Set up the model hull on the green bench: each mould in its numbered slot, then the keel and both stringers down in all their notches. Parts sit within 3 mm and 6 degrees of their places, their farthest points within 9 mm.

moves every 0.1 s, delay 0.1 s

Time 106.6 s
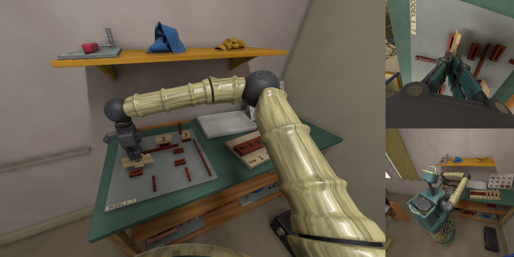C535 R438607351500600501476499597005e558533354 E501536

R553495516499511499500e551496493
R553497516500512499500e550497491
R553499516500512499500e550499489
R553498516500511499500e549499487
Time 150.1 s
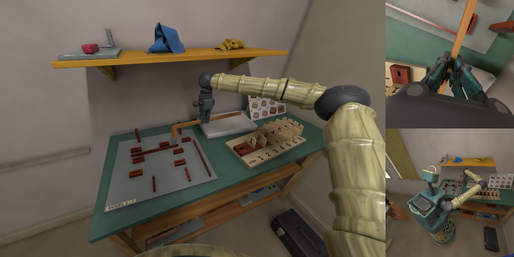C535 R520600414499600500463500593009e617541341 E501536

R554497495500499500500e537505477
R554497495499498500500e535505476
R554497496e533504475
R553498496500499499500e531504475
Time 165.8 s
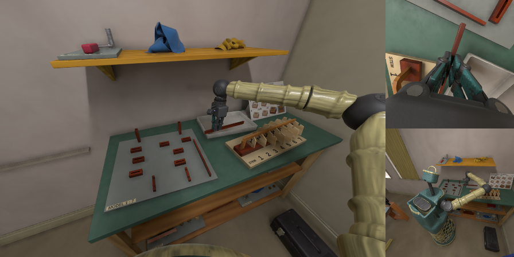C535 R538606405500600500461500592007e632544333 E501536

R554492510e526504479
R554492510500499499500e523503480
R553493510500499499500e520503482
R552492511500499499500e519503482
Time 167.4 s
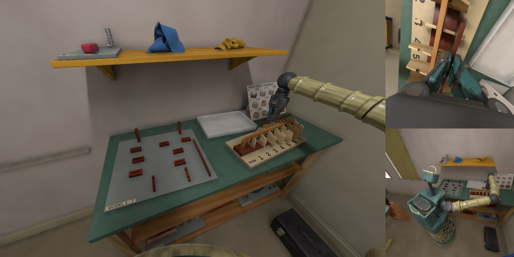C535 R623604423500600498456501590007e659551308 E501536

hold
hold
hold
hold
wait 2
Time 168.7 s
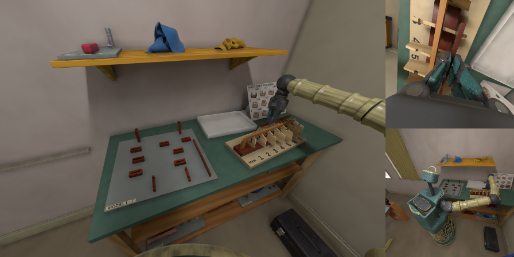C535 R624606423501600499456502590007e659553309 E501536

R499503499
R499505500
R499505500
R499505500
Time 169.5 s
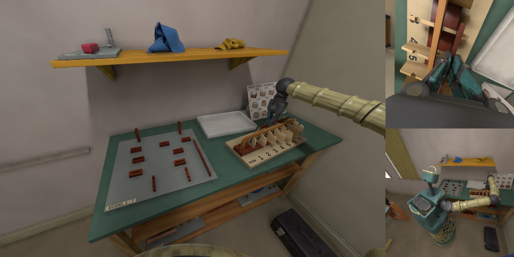C535 R624610423501600499455501589007e660554308 E501536

R499505500
R499506500
R499508500
R499509500
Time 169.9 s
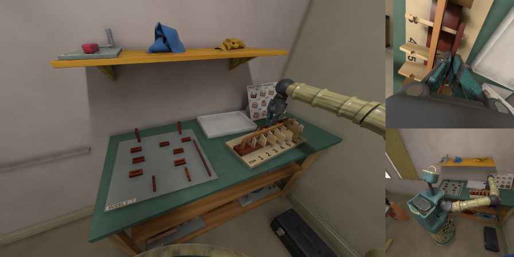C535 R624611423500600500455500590007e660554308 E501536

R500500500
hold
hold
hold
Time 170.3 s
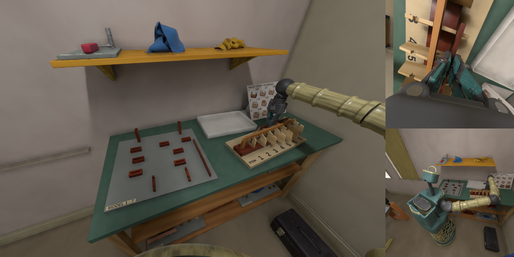C535 R624611423500600499455501590007e660554308 E501536

hold
hold
R499500500500500500515
hold
hold
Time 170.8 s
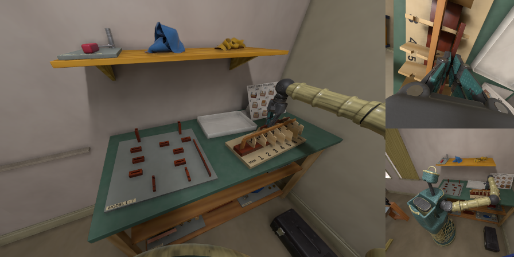C535 R624611423500600499455501590013e660554308 E501536

hold
R498494499
R498484499
R492476498500498500500
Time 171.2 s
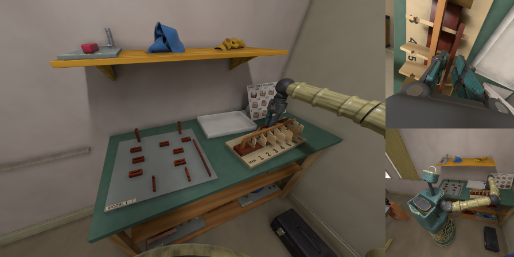C535 R623609423500600499455501590022e660553308 E501536

R481475495500494500500
R469481490500489499500e498495501
R458490485500485499500
R451499481500482500500
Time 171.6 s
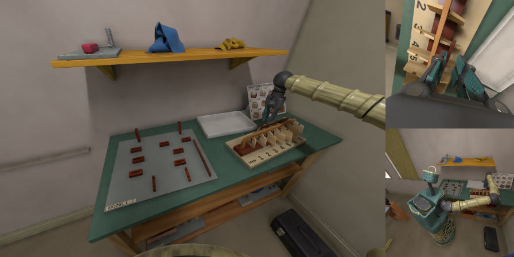C535 R614600420501600500445501584022e659550308 E501536

R449504480500482501500e497499504
R449507480500482501503e496502506
R450509481500482500500e494501508
R449509481499481500500e492500510
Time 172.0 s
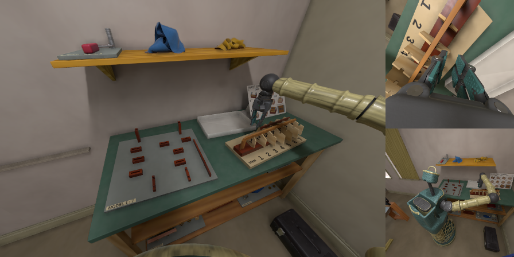C535 R590603410501600500422501563025e657549310 E501536

R448509480499482501500e491501512
R449510480500482501500e490499512
R450510481500482501500e488499514
R450510480499482500500e486500516
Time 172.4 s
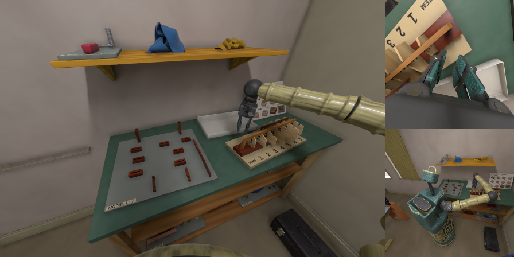C535 R570607402501600501409501542025e654549314 E501536

R449510481499482500500e484501518
R449510481500482501500e483500518
R449510481500482501500e481499519
R451510481500482501500e479500520
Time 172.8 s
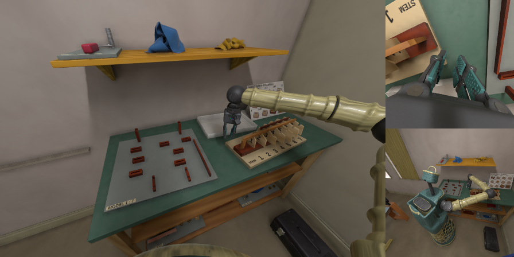C535 R549611394501600500401501516025e647549322 E501536

R450511481500482501500e476502522
R450511481500482500500e475502522
R450513480500482500500e473503523
R454517482499484501500e473505522
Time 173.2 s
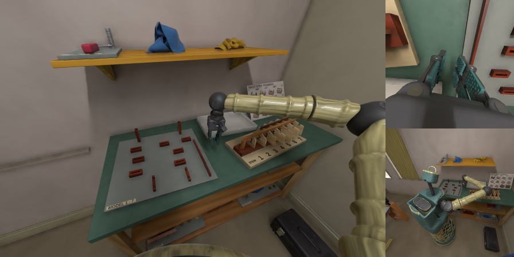C535 R527616385501600501401501489025e636548331 E501536

R462522485499486501500e477509519
R473524489500490501500e483511514
R485523494500495501500e490511509
R495516498500498500500e497508504
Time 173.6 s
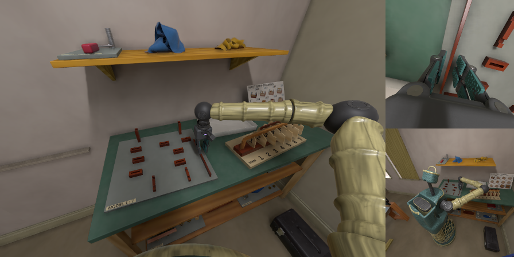C535 R512626379500600500404500471025e626552339 E501536

R499507499
hold
R500500500
hold
hold
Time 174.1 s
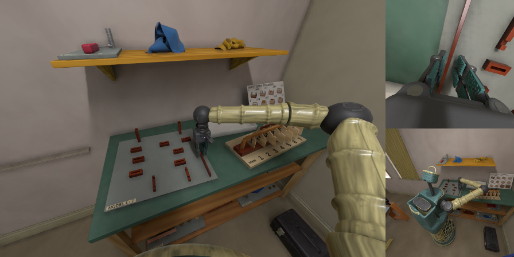C535 R512629379500600500405500470025e625554341 E501536

hold
R500500500
R501500500
hold
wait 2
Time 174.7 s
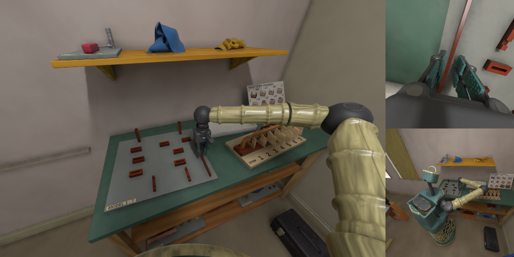C535 R512629379500600500405500470025e625554340 E501536

R499501500
R499503500
R500504500
R500504500
R500504500
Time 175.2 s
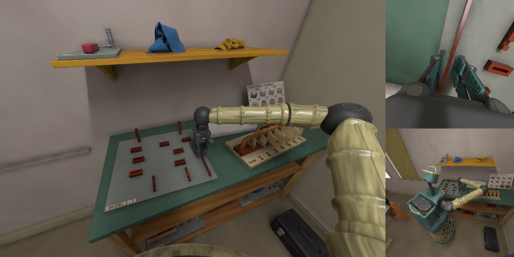C535 R512630379500600500405500470025e625554341 E501536

R500505500
R500505499
R499504499
R499504500
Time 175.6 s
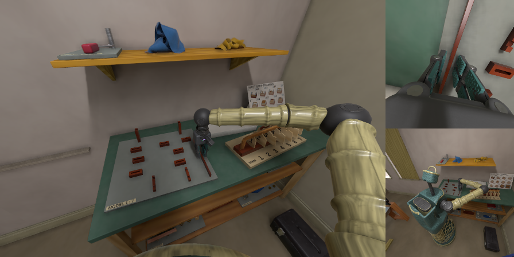C535 R512633379500600500405500470025e625555341 E501536

R499504500
R500504500
hold
hold
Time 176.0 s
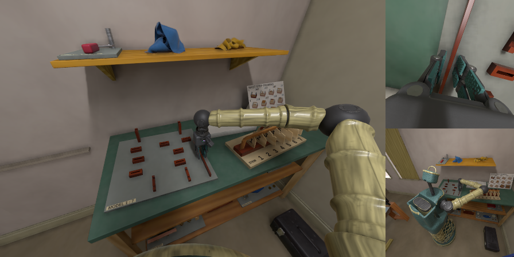C535 R512634379500600500405500470025e624556341 E501536

R499499500500500501475
hold
R500500500500500500500
hold
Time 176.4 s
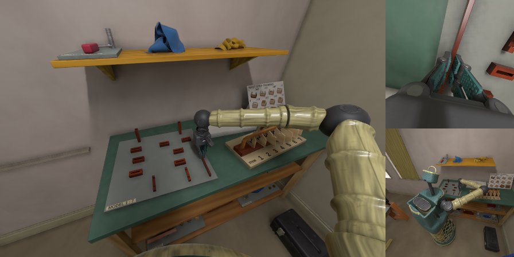C535 R512634379500600500405500470007e625556341 E501536

hold
hold
R500488500e501498499
R503477501500501500500e504493496
R513469503500504500500e511487490
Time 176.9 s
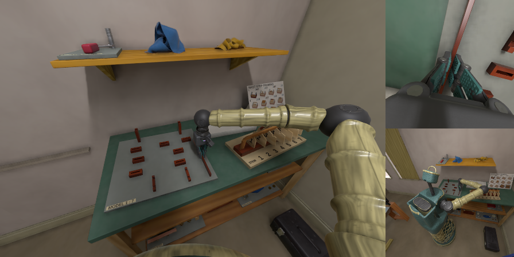C535 R512633379500600500405500470007e625556341 E501536

R525467505500508500500e520485483
R536469508500511500500e525488479
R543473510499513500500e528491476
R545476511499515500500e528493475
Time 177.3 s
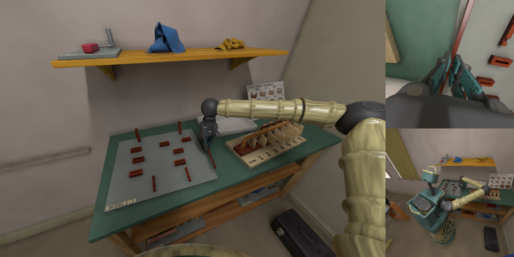C535 R522619381499600501402500480007e633550334 E501536

R546479511500515499500e527494475
R547481511500515499500e526496475
R548482511500515499500e524497475
R548483511500515499500e523498475
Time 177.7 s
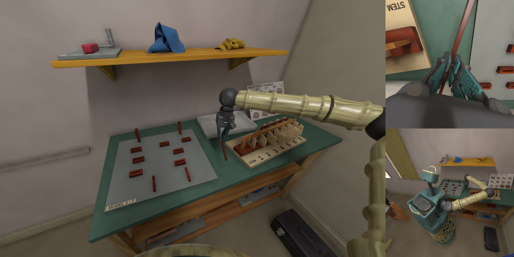C535 R543610387499600500400499503007e645548323 E501536

R548483511500515499500e521498476
R548485512500516500500e520500477
R549487512500516500500e518501478
R550489512500515499500e517503479
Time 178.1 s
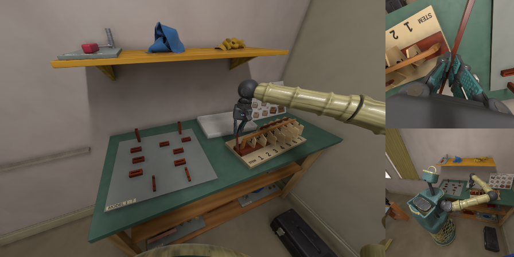C535 R564602392499600500403499526007e655548312 E501536

R550492512500515499500e515504481
R550493512500515499500e514502481
R551494512500515499500e513503482
R551494512500515499500e511503484
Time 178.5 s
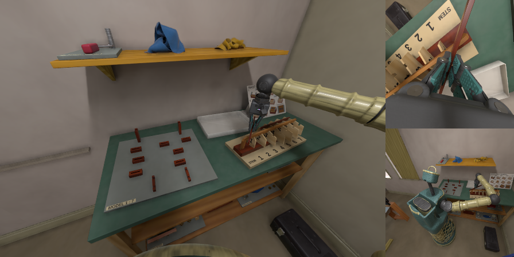C535 R586599397499600500412499547007e662549304 E501536

R550495512500515499500e509504487
R550495512501515499500e509504487
R549496512501515500500e507502489
R550497512500514500500e505502492
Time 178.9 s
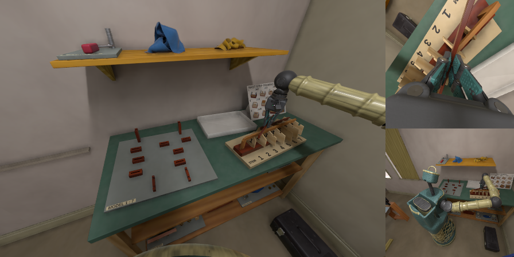C535 R609597403499600500425500566007e666551297 E501536

R550498512500514499500e504503494
R550501512500515499500e504504494
R549505512500515499500e503505496
R543512510501513499500
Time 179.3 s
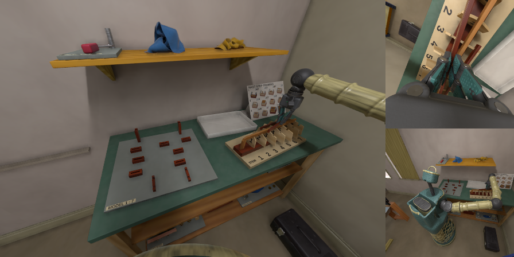C535 R631596408499600500441500581007e668552294 E501536

R534519509501510499500
R520520505500506499500
R507517503
R500509501
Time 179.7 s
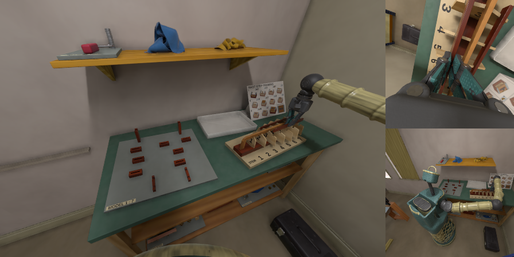C535 R646603412499600500455500589007e669554294 E501536

hold
hold
R499500499500501500500
R499500500
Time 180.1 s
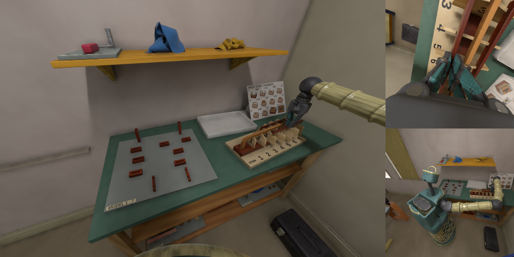C535 R647606412500600500455500589007e669555294 E501536

hold
hold
hold
R498499499
hold
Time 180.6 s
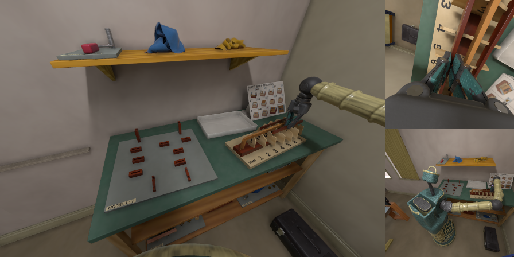C535 R647606412500600500456500590007e669555294 E501536

hold
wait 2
R499500500
R499502500
R499504500
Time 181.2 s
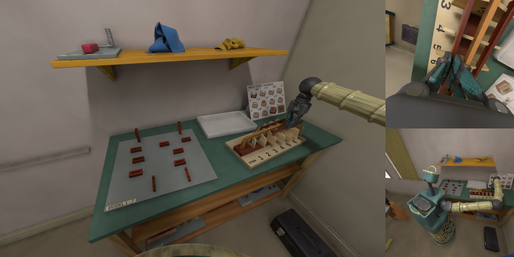C535 R646606412500600500456500590007e669555294 E501536

R499504499
R499504499501499500500
R499504500
R499505500500500500500
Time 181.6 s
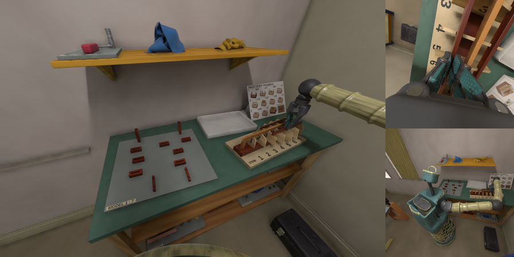C535 R646608412500600501455499589007e670556293 E501536

R499505500
R499505500
R499505499e501505500
R499505499e501505500
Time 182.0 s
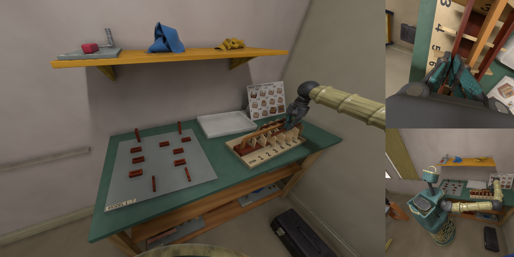C535 R646611412500600500455500589007e670556293 E501536

R499505500e501505499
R499508500e500502501
R499509500e500502501
R500500500e500500500
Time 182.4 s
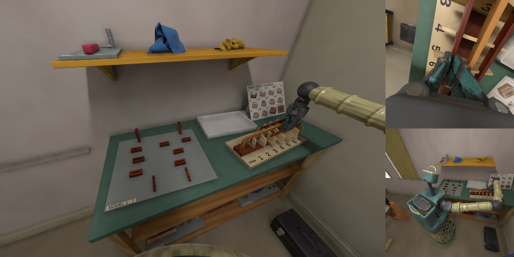C535 R646611412500600501455499589007e670557294 E501536

R500500500e500500500
Re500501501
hold
hold
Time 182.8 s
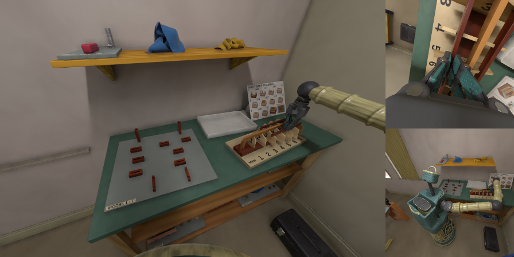C535 R646611412500600501455499589007e670557294 E501536

hold
R499500500500500500515
hold
hold
R499499499
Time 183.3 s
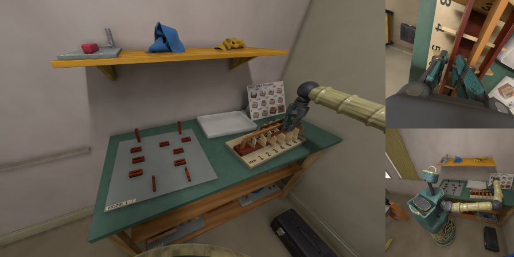C535 R646611412500600501455500589022e670557293 E501536

R499495499
R499486499
R498475498
R496465496
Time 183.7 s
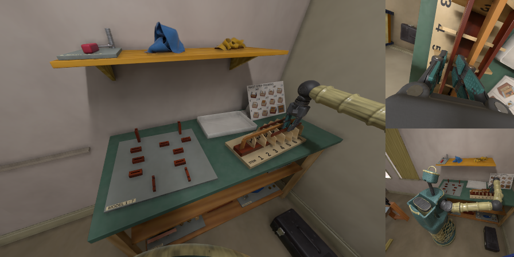C535 R646609412500600501455500589022e670557293 E501536

R494461494
R494463492e500491496
R494468493e500494497
R495475495
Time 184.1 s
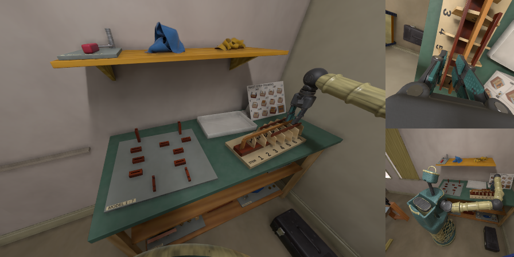C535 R645593409500600501455499589022e670552292 E501536

R496484497
R497493498
hold
hold
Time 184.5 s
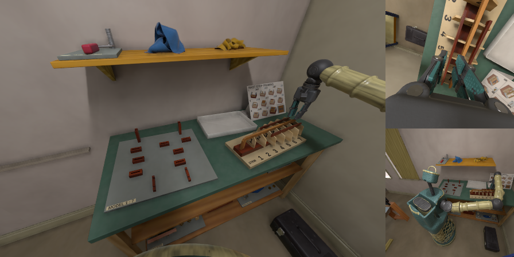C535 R643586408500600501455499589022e669550292 E501536

hold
R499499500
hold
hold
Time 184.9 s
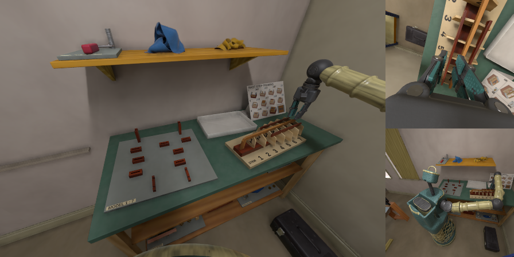C535 R643586408500600500455500589022e669550292 E501536

hold
hold
hold
hold
